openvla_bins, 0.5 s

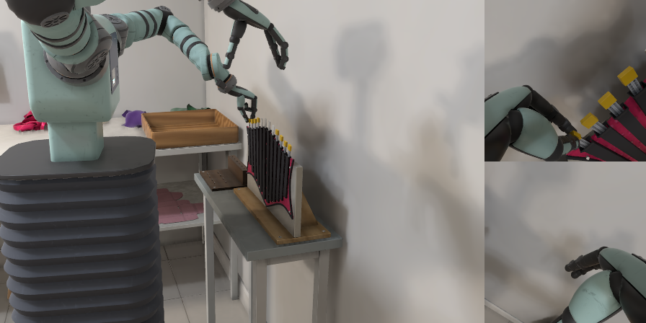R 22 -179 915, 0 96 30, 99 -4 14, 81, tips 13 -10 103, 18 89 104, 3 90 105. L 22 -134 1577, 12 97 22, -93 19 -30, 0, tips 11 -33 103, 14 -44 105, 6 -38 53. Base. Camera 581, 0 -96 -29

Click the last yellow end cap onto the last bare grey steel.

129 128 128 128 128 128 255 128 128 128 128 128 128 128 128 128 128 121 127 128 128 128 0 128 128 128 128 128 128 128 128 128 128 128 128
